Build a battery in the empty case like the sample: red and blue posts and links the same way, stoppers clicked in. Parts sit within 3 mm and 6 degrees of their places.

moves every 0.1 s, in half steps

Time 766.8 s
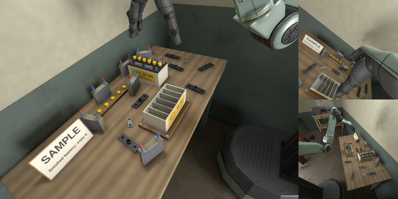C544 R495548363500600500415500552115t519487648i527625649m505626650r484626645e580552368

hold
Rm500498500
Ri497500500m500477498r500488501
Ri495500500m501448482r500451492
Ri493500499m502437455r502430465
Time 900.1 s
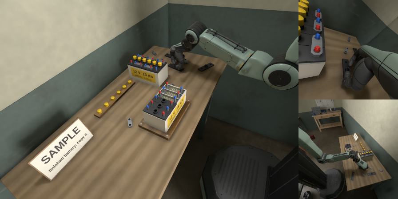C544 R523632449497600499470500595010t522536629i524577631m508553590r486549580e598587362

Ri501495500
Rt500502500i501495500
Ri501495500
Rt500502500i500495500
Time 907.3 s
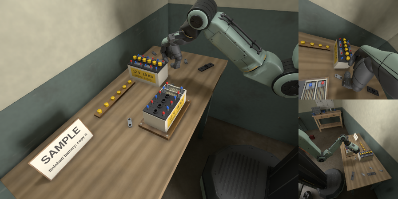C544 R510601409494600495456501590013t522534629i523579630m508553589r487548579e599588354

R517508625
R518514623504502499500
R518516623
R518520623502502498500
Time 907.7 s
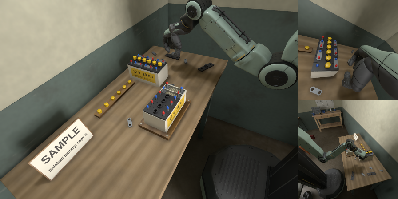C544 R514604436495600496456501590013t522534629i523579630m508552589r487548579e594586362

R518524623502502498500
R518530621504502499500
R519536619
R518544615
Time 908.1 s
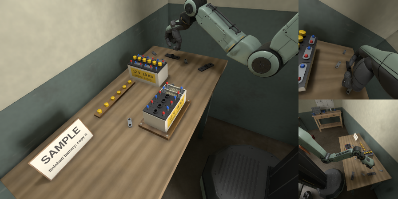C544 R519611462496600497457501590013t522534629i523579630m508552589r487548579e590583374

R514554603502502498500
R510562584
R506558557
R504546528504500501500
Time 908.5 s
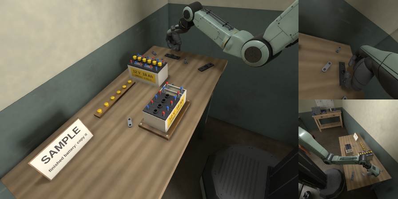C544 R521623479497600497458501591013t522534629i523579630m508552589r487548579e588579384

R500530508
R498514500
hold
hold
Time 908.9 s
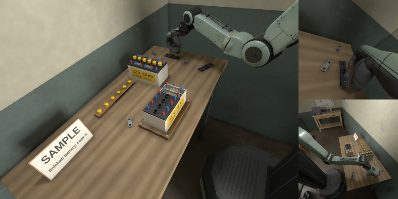C544 R521626479496600498458500591013t522534629i523579630m508552589r487548579e588579384

hold
hold
R500508500
R498518500
R498522500
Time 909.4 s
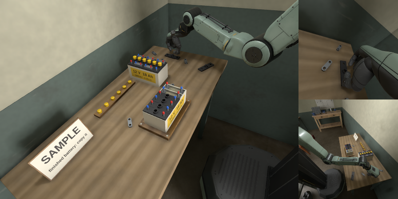C544 R521628479496600498458500591013t522534629i523579630m508552589r487548579e588579384

R498522500
R498520500
R500514500
R500506500
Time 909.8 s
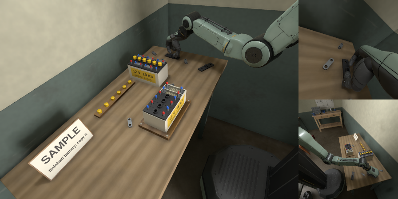C544 R521632479496600498458500591013t522534629i523579630m508552589r487548579e588579384

R500502500500500498500
hold
hold
Rt500501500i500499500
Rt500505500i500495500
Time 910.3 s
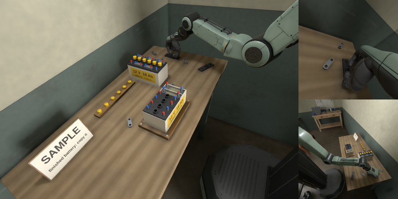C544 R521632479497600499458500591012t522534629i523579630m508552589r487548579e588579384

hold
Ri500495500
Ri500495500
Ri500495500
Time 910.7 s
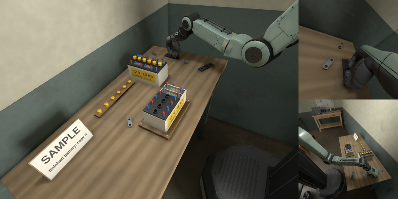C544 R521632479497600499458500591005t522539629i524573631m508552589r487548579e588579384

Rt500501500i500495500
Rt500498500i500499500
Rt501501499i501498499m500500499r500500499
Rt501502498i501498498m500500496r500500497
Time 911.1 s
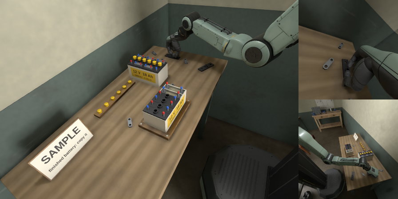C544 R521632479497600499458500591004t522538628i525570631m508552589r487548579e588579384

R500496500t501504498i501496498r500500496
R500480498t500504499m500500496
R499458494t500505499i500495499m500500496r500500497
R496434471i500495498m500500496r500500497
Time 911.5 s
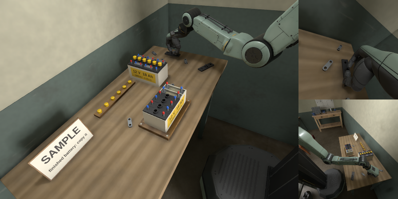C544 R521626478497600499458500591004t522538629i524570631m508553583r487548574e588579383

R494418443t501507497i501494497m500500496r500500497
R490420414500498500500i501493497m500500496r500501497
R486430395
R485442382m500501497r500501497
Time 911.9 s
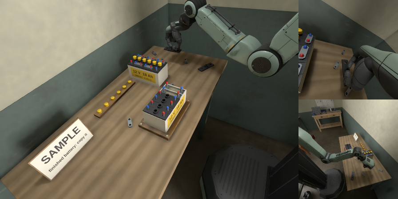C544 R518609459497600500457499590004t522538629i524570631m508553578r487549571e590583374

R484452376
R485460372498498500500
R485466372m500501499r500502498
R484472369496498499500
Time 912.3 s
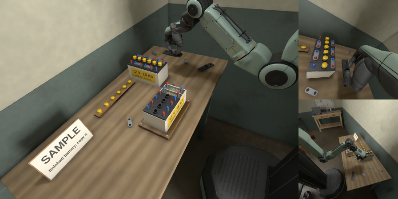C544 R515600431496600500457498590005t522538629i524570631m508554576r487551568e594586362

R484478367
R484484367
R482488369498498500500
R484494369
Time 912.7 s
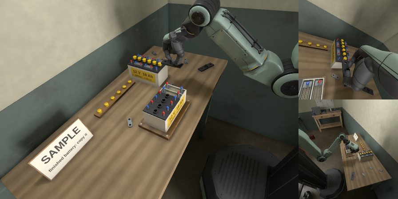C544 R512597402496600500456498590005t522538629i524570631m508555576r487552567e598588353

R485502372496498499500
R485512382
R486520395498498500500
R490528426498498500500
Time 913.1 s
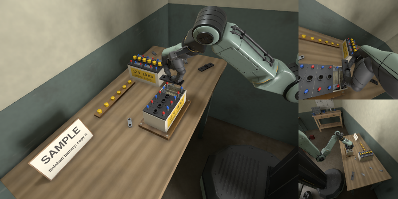C544 R509600378497600500455499589005t522538629i524570631m508555576r487552567e601588349

R495530460
R497520485
R499508496
hold
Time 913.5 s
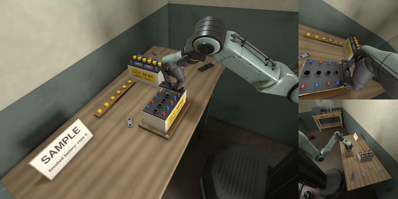C544 R508603375497600499455500589005t522538629i524570631m508555576r487552567e603588348

hold
hold
R500500500498500502500
R500502500497498505500
R500504500496498507500
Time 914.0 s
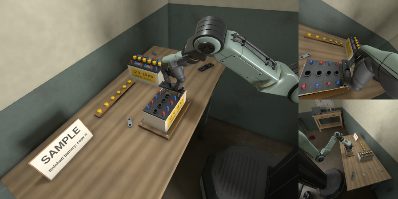C544 R508604375495600497454500589005t522538629i524570631m508555576r487552567e604588348

R500504500496498507500
R500506500497500505500
R500510500
R500512500
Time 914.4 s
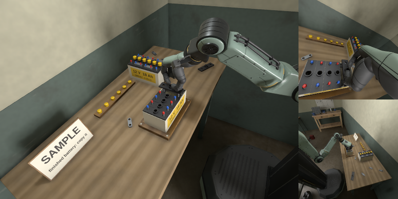C544 R508605375491599495454500589005t522538629i524570631m508555576r487552567e607589348

R500512500
R500510500
R500512500
R500512500
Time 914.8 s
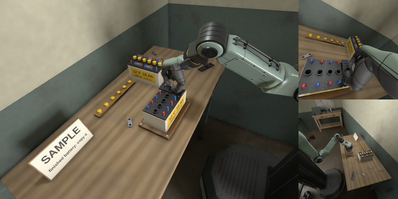C544 R508608375491599495454500589005t522538629i524570631m508555576r487552567e608589348

R502510500
R502512500
R500512500
R500512500
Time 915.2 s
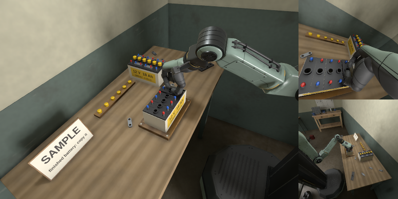C544 R508610375491599495454500589005t522538629i524570631m508555576r487552567e609589348

R500510500
R500508500
hold
hold
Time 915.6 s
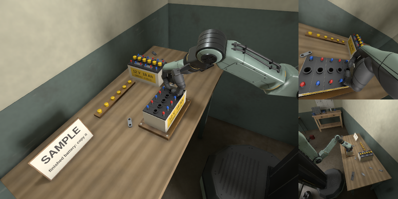C544 R508612375491599495454500589005t522538629i524570631m508555576r487552567e610589348

R500502500t500504498i501496498
R500500500500500502500t500501500i500499500
Rt500499500i500501500
hold
Rt500498500i500502500
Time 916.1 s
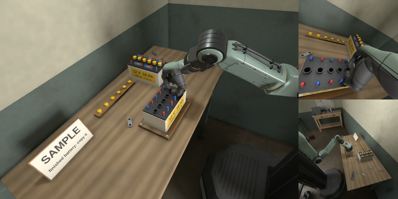C544 R508612375490599495454500589006t522538629i524570631m508555576r487552567e611589348

Rt500497500i499503500m500499502r500499502
Rt500497500i499506500m500499506r500498506
Rt500499500m500500507r500497507
Rt500501500i499505500m500499506r500499506
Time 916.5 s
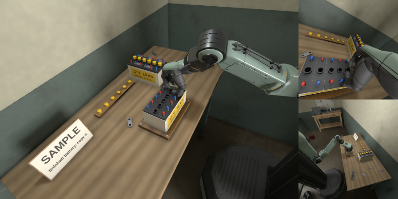C544 R508611375490599495454500589010t522535629i524575630m508554583r487549574e611589348

R502494502t500499500i499506500m500500503r500500504
R502478502498500500500i499506500m500500503r500500504
R508468512498494500500i499505500m500500503
R524470532500484498500i500501500m500499504r500499502
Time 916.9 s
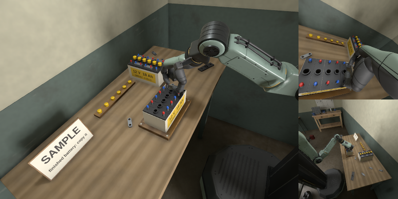C544 R509607377491599494451500587014t522534629i523581630m508553587r487549578e610589348

R538480549500478498500i500498500r500500502
R545492557500474498500m500500502
R546504559502472498500
R546510559502472500500
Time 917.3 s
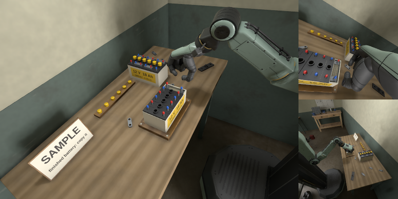C544 R519606389493600493434501575013t522534629i523579630m508553589r487549580e617589346

R546512559502472500500
R544514559502474498500
R545516557502474498500
R545518557502472498500
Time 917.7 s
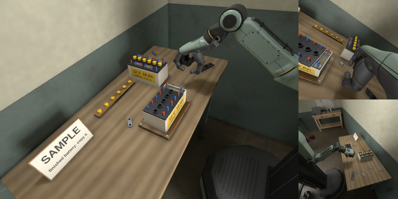C544 R530609402495600492420501560013t522534629i523579630m508553589r487549580e619588342

R544520559502472498500
R546520559502472498500
R548522562502472498500
R551526567502470498500
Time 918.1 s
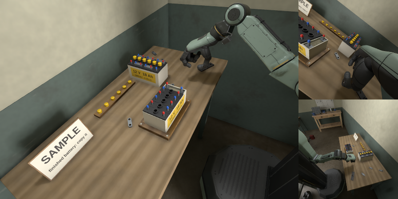C544 R540614415497600493409500541013t522534629i523579630m508553589r487549580e615589344

R554528571504466499500
R560532579505462497500
R567534586503460497500
R565534584502462498500
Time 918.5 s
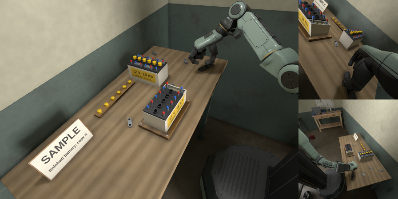C544 R554621433499600494401500513013t522534629i523579630m508553589r487549580e610588356

R559532575504464499500
R544522553502474498500
R526514532502484498500
R511506515502492498500
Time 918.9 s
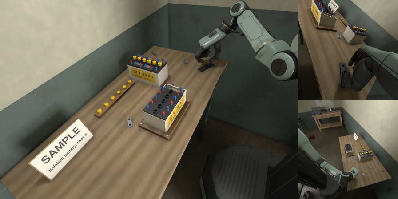C544 R562625444499600496400499495013t522534629i523579630m508553589r487549580e608586369

R503502505
R500500500500500498500
hold
hold
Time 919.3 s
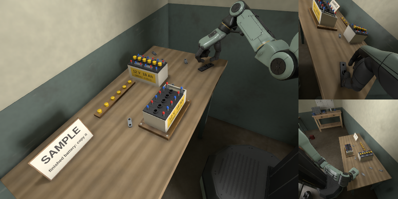C544 R562626444500600496400500495013t522534629i523579630m508553589r487549580e608586370

R500508500
R498518502
R498524502
R500524502
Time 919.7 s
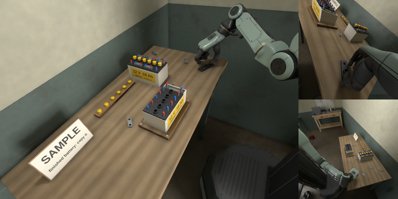C544 R562629444500600496400500495013t522534629i523579630m508553589r487549580e608586370

R500520500502500500500
R500514500
R500508500
hold
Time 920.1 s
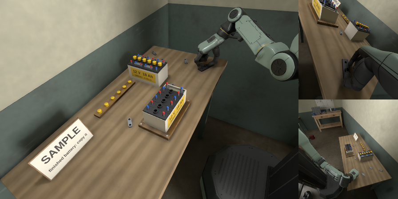C544 R562632444500600497400500495013t522534629i523579630m508553589r487549580e608586369

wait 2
Rt500503500i500497500
Rt500504500i501495500
Rt500504500i501495500
Rt500503500i501495500
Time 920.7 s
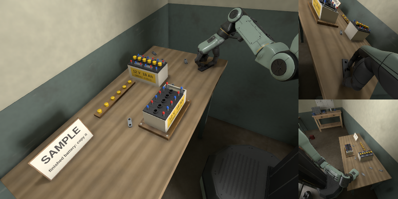C544 R562632444500600497400500495007t522537629i524575631m508553589r487549580e608586369

Ri500495500
Rt500502500i500495500
Rt500498499i500499499
Rt500500498i500498498m500500499r500500499
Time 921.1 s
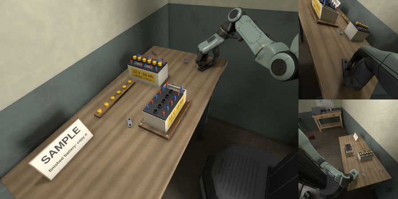C544 R562632444500600497400500495005t522538629i524571631m508553589r487549580e608586369

Rt501502498m500500496r500500496
Rt501503499i501497499
R500490498m500500496r500500496
R499470496500502500500t500504499i501496499m500500496r500500497
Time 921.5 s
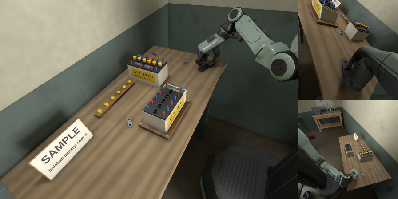C544 R562631444500600497400500495004t523538628i525570630m508553585r487549576e608586369

R484452480500510500500t500505498i500495498m500500496r500500497
R462440457500522500500t500506498i500494498m500500496r500500497
R445438433500534500500m500500496r500501497
R434444418500542500500t500507498r500501497
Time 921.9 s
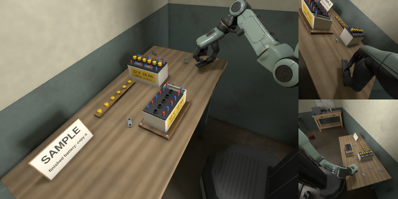C544 R555619436500600497401500511004t522538629i524570631m508553580r487549572e609588360

R435454416500544500500i501494497m500501497r500501497
R441464423500540502500
R447470433500536502500m500501498r500501498
R450474438500532502500
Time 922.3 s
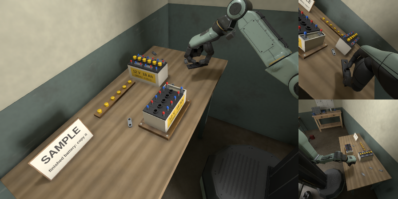C544 R542611419500600498409501541004t522538629i524570631m508554577r487550569e613589346

R452478440500530502500
R455480443498530502500
R457482445498530502500
R456484447500528502500
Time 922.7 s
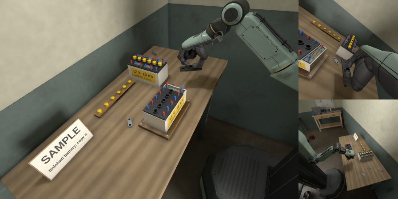C544 R532606406499600497421501561005t522538629i524570631m508554576r487551568e617589344

R457486445500528502500
R457486445500528502500
R455486445498528502500
R453488443498528500500
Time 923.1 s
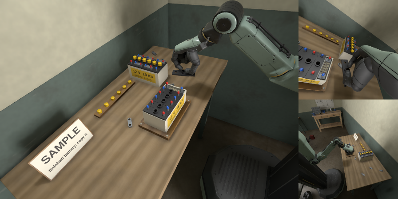C544 R522603394497600498436500577005t522538629i524570631m508554576r487551568e615589347

R452492440498530500500
R456498447498528500500
R469506462498520500500
R483510476500512500500
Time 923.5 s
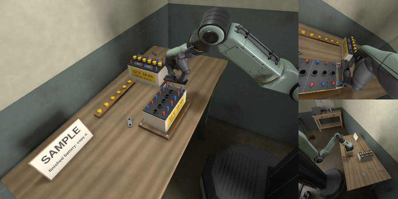C544 R513602383497600498452500588005t522538629i524570631m508554576r487551568e606589349

R494506490
hold
R500500502498500500500
hold
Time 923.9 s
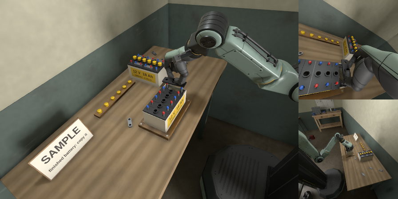C544 R512603382497600498454500589005t522538629i524570631m508554576r487551568e605589348

hold
hold
hold
R502502500499502504500
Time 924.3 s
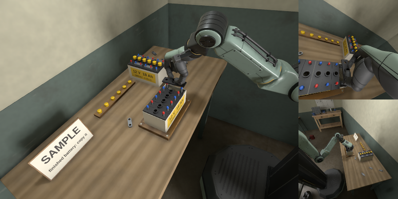C544 R512603382497600498455500589005t522538629i524570631m508554576r487551568e605589349

R502504498496506507500
R502504498494506507500
R502504500496504507500
R502508500
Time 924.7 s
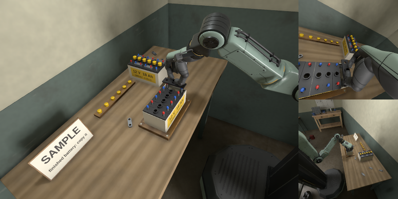C544 R512604382491600495458501591005t522538629i524570631m508554576r487551568e608589348

R500510500
R500512500
R500512500
R500512500
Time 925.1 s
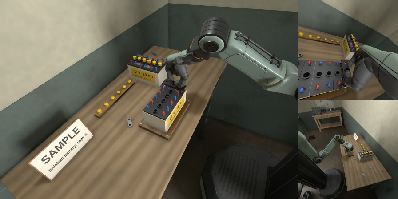C544 R512607382491600495458501591005t522538629i524570631m508554576r487551568e610589348

R502510498
R502510498
R500510500
R498512500
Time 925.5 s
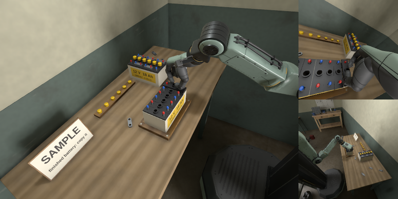C544 R512610382491600495458501591005t522538629i524570631m508554576r487551568e611589348

R500512500t502507497r500501499
R500510500
R500510500
R500508500
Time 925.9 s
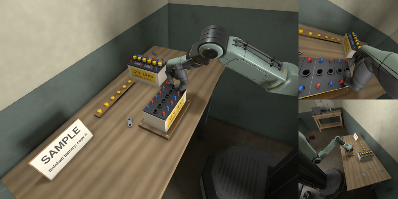C544 R512612382491600495458500591005t522538629i524570631m508554576r487552567e612589348

hold
hold
R500502500498500500500t501504498i501497498
R500500500498500502500t500501500i500499500
Rt500499500i500501500
